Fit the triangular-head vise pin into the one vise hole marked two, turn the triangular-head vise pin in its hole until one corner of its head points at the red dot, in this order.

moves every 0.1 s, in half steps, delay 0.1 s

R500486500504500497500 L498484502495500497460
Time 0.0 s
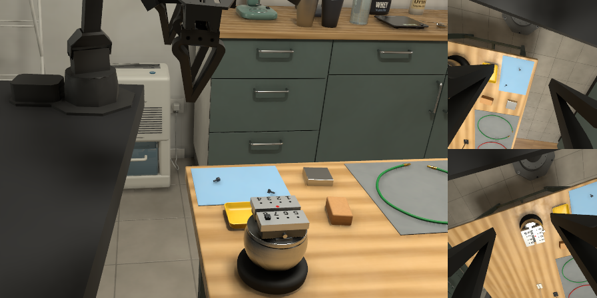C527 R495549388499600499495501600066 L483549448499600501496499600066

L514496499495504497460
L540516497495512497463
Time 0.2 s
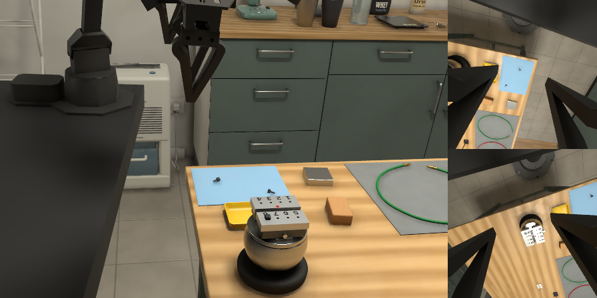C527 R495549388499600499495501600066 L484549448499600501496499600028

L574544494495520497500
L606574493495526497500
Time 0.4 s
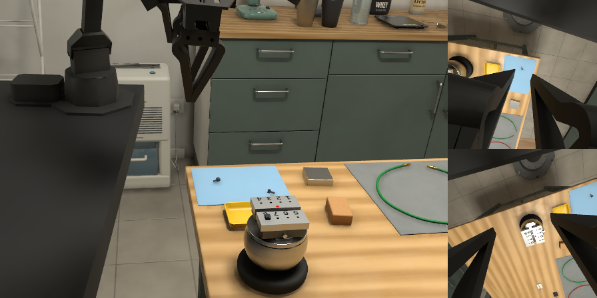C527 R495549388499600499495501600066 L488552448500600500503500600020

L624590491495530495500
L630598488495532493500
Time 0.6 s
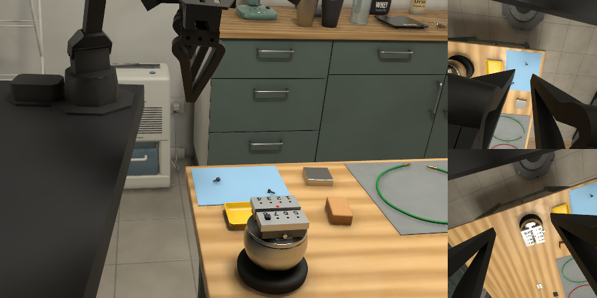C527 R495549388499600499495501600066 L497561447500600500512500599020

L628602487495534493500
L623606483494534491500
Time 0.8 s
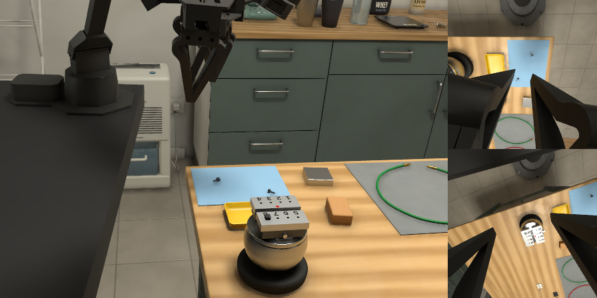C527 R495549388499600499495501600066 L507570446501600499522500598020

L617612485494534491500
L610616488494534491500
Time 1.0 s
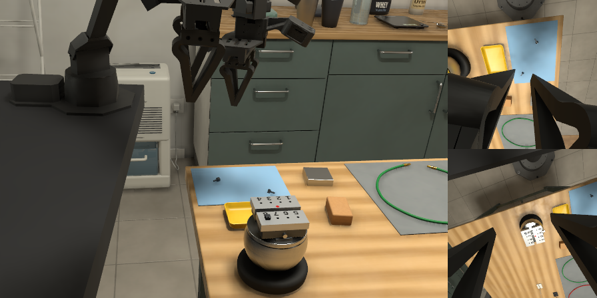C527 R495549388499600499495501600066 L517580445502600499532500595020

L600622492494534491500
L590628494496532491500
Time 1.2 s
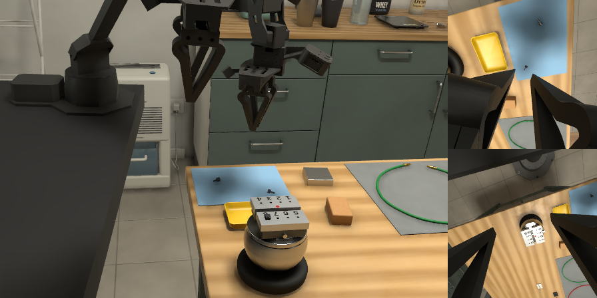C527 R495549388499600499495501600066 L525592445503600498542501591020

L572616493497524492500
L548594493
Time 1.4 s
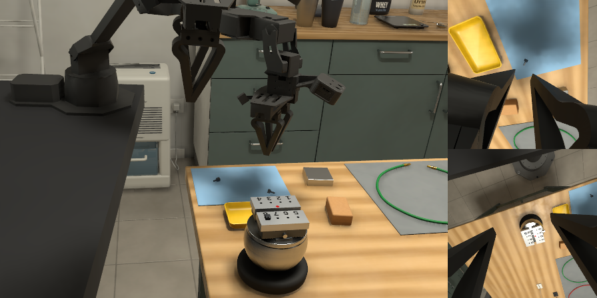C527 R495549388499600499495501600066 L531603445504600498550500587020

L527556493495506495500
hold
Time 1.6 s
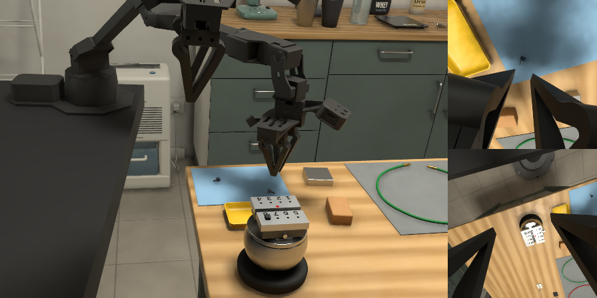C527 R495549388499600499495501600066 L533610444504600497551500586020

L507502495
hold
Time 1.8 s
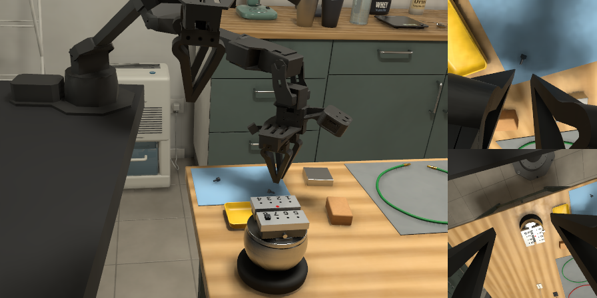C527 R495549388499600499495501600066 L534612444505600497552500586020

L504492497498500498493
L501494496500502498500
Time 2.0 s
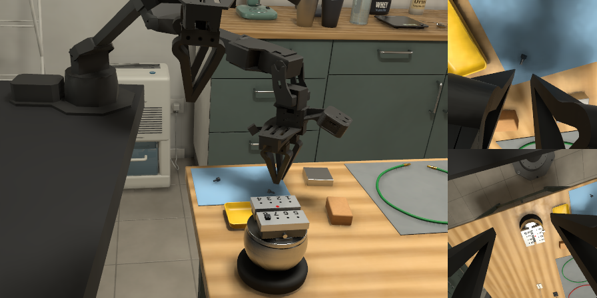C527 R495549388499600499495501600066 L534612444505600497552500586013

L499500494501508496500
L496508491505514495500
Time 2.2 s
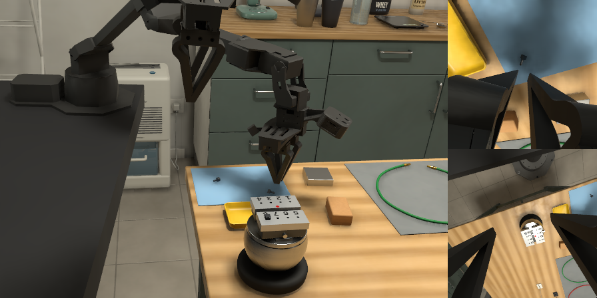C527 R495549388499600499495501600066 L534612444505600497552500585013

L496516489507520493500
L494520489507518493500
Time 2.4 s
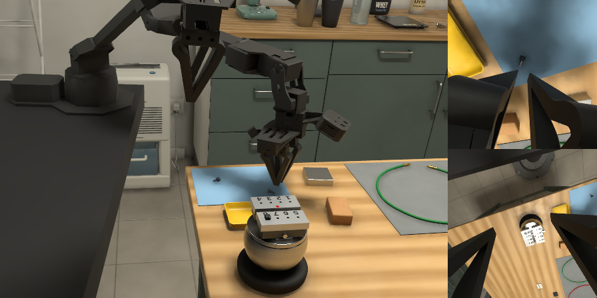C527 R495549388499600499495501600066 L533615444506600499557497582013

L498516490
L499514494502504498500
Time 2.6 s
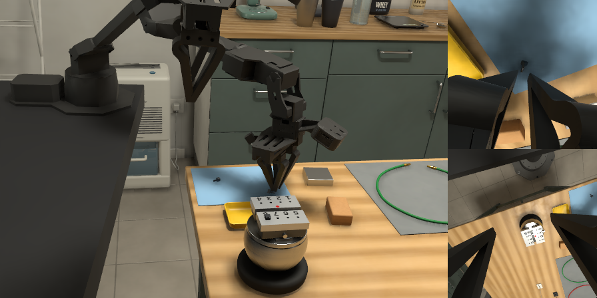C527 R495549388499600499495501600066 L533617443508600501560495580013

L502514500502502500500
L504494497500500498500
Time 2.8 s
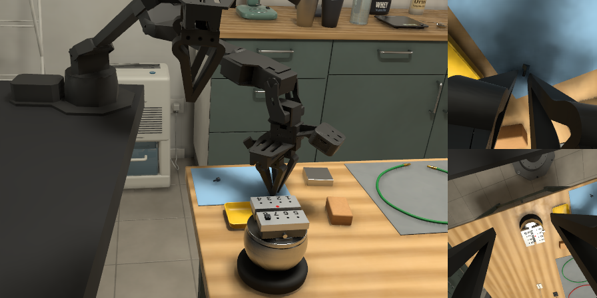C527 R495549388499600499495501600066 L532618443508600501560494579013

L507470495495500495500
L509460492493500493500
L509458492
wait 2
L509458492493500493487
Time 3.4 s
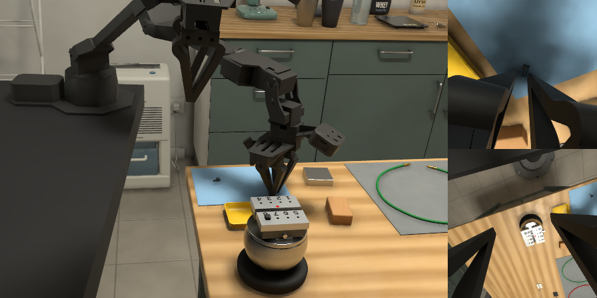C527 R495549388499600499495501600066 L532618443508600501561494579013

hold
hold
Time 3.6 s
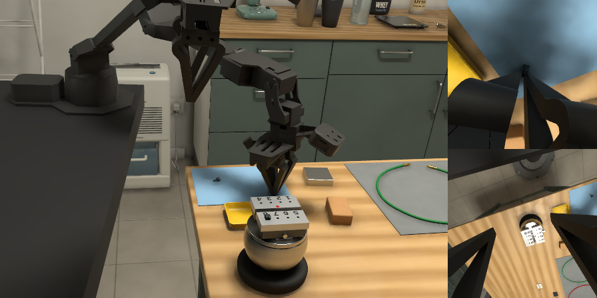C527 R495549388499600499495501600066 L532618443508600501561495579002

hold
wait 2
R501494508509482496460 L507440495486480499500
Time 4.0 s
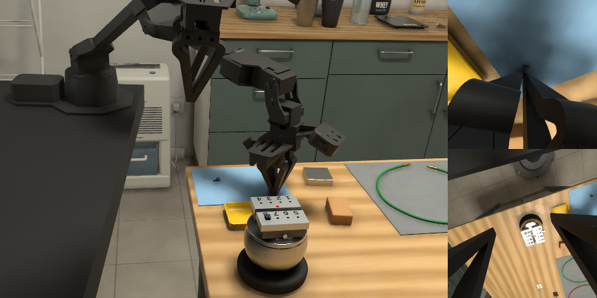C527 R495549388499600499495501600066 L532618443508600501561495579001

R504500520518460497460 L505420493476458502500
R506510531525436493462 L502390489463430511500
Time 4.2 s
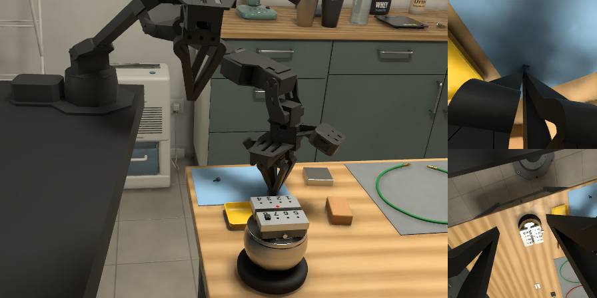C527 R495550389499600501486499599028 L532617443506600498553498585001

R507512537533422490500 L499368486456414516500
R508514541538414485500 L492360481453404523500
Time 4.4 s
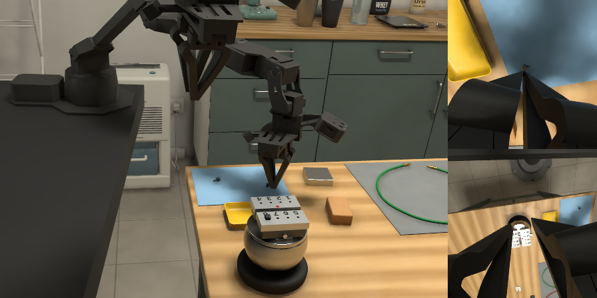C527 R496553392499600508464492593019 L531611442502599490531509595001

R508510543541410480500 L482362477454402529500
R508510543544412476500 L468370471456404535500
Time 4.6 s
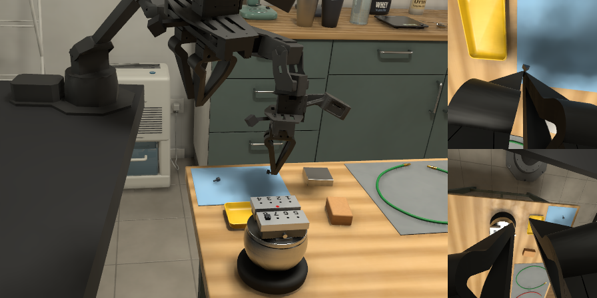C527 R497556396499598517440486579019 L530603441498598479500521598001

R508510545543414470500 L459376467458406538500
R509510547544416463500 L450384462461406542500
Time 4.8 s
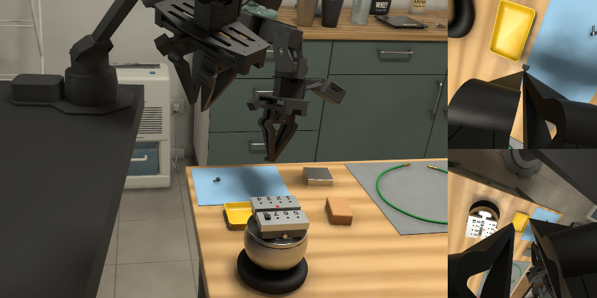C527 R497559400499596528420483558019 L527597439494595468470529591001

R509510549543418458500 L444390460464406545500
R509514551542422450500 L439400454465408551500
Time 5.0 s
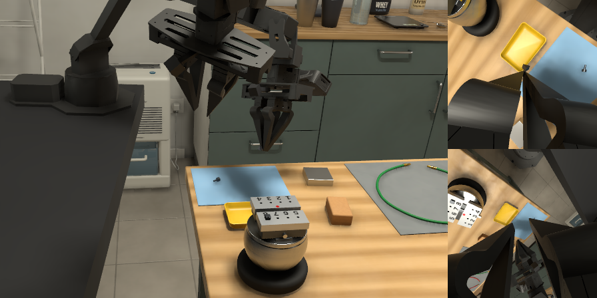C527 R498562404501592538407487534019 L523591436491590458442529576001

R511516549539426444500 L432408450465410555500
R513518548535430437500 L425416447468414559500
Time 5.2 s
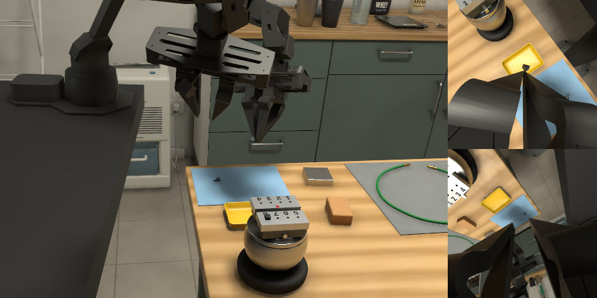C527 R499566408504588548401499510019 L518587433489585449419522554001

R513518548532438433500 L423422447470420556500
R508516545525456447500 L428428450477444541500
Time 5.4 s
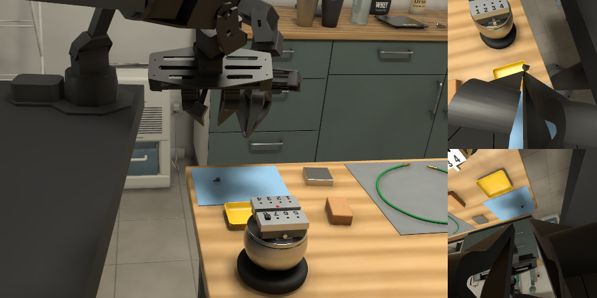C527 R501570412509583555402517490019 L512584429487579441405508531001

R503512540518474466500 L435434457483468519500
R501504528511490484500 L454442470489488504500
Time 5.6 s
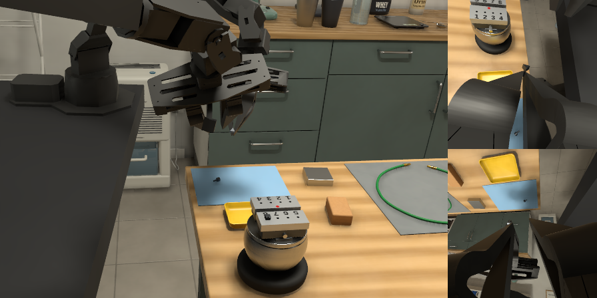C527 R501572415513578561406530482019 L506582425487576436402500519001

hold
hold
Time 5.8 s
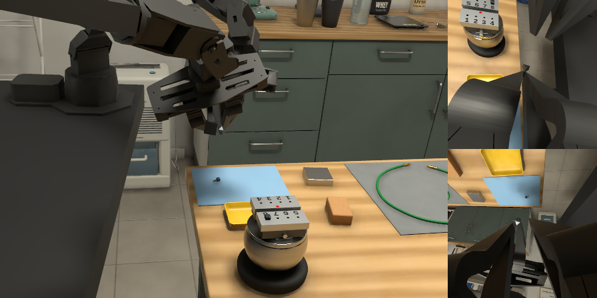C527 R501573416514577562407532481019 L503581423487576436402499518001

hold
R500492510500496502500 L502464498
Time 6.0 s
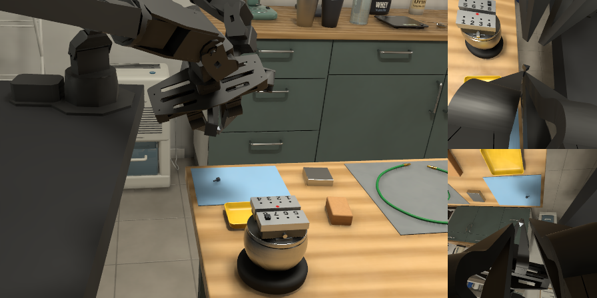C527 R501573417514577562407532481019 L503581423487576436402499518001

R503492518497494505500 L502470498495500495500
R505492530496490509500
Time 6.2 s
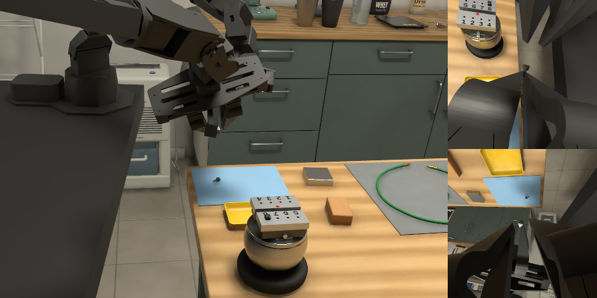C527 R501574417512578561407530479019 L503581423488576436402499518001

R509492537494488509500
R508494535
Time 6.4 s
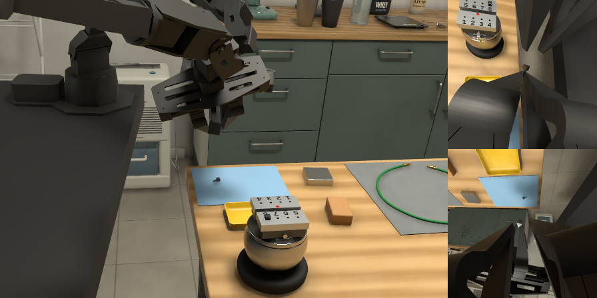C527 R502574420507580560407527476019 L503581423488576436402499518001

R509494529
R506490519502498500500
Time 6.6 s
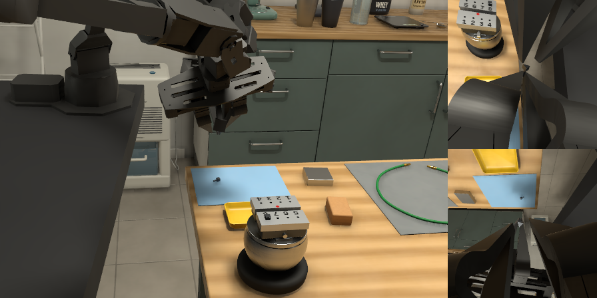C527 R502575422505581558407525473019 L503581423488576436402499518001

R503488514
hold
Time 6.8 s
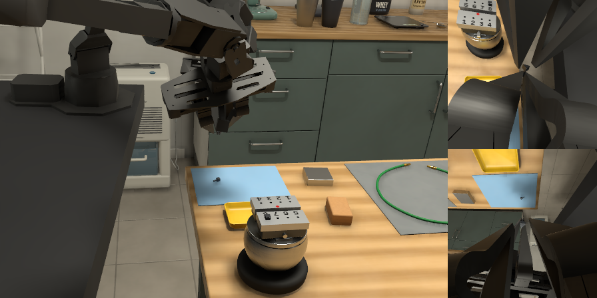C527 R503576422504581558407524473019 L503581423488576436402499518001

hold
R499490506502500500500
R499494504502500502500
